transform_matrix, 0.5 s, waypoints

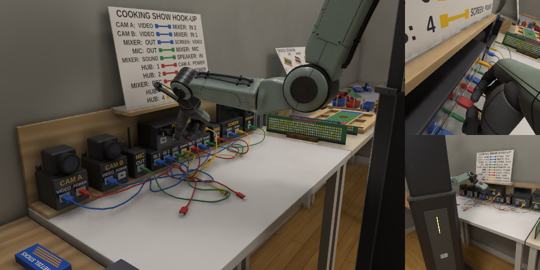R 308 -534 105, 22 -29 -93, -80 -60 -1, 3, tips 22 40 128, 25 70 131, 8 54 76, -14 51 67. Base. Camera 624 500 426, -33 -90 -27, -94 35 -1
matrix: 0.555 -0.801 0.224 0.308 -0.747 -0.598 -0.289 -0.534 0.366 -0.007 -0.931 0.105; gripper: 0.003; thumb: 0.022 0.040 0.128; index: 0.025 0.070 0.131; middle: 0.008 0.054 0.076; ring: -0.014 0.051 0.067
base: 0.000 0.000 0.000

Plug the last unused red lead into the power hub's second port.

matrix: 0.556 -0.798 0.235 0.316 -0.745 -0.603 -0.285 -0.545 0.369 -0.017 -0.929 0.107; gripper: 0.000; thumb: 0.025 0.063 0.115; index: 0.029 0.047 0.116; middle: 0.008 0.053 0.077
